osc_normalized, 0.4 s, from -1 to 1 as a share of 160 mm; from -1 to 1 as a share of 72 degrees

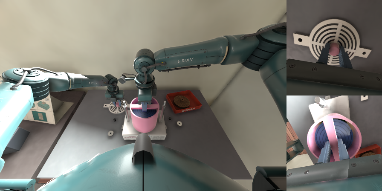R 381 -6 213, 0 0 -100, 100 0 0, 20. L 543 183 21, 0 0 -100, 0 -100 0, 25. Base. Head 0 46. Camera 110 0 558, 70 0 -72, 0 -100 0

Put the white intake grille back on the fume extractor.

[-0.004, 0.001, 0.009, 0.000, 0.000, 0.000, 0.28, -0.011, -0.016, 0.186, 0.000, 0.000, 0.000, 1.00, 0.000, 0.000, 0.000, 0.000, 0.000]
